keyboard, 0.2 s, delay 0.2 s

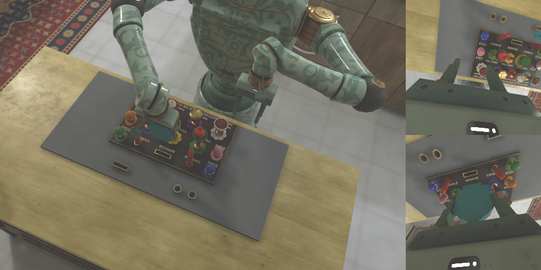R -45 869 543, 7 98 20, -92 -1 39, 79. L 213 833 579, -11 96 -27, -92 0 39, 60. Base. Camera 1096, 8 86 51, 100 -9 0

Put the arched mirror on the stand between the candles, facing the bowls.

R> d1 f35 x4
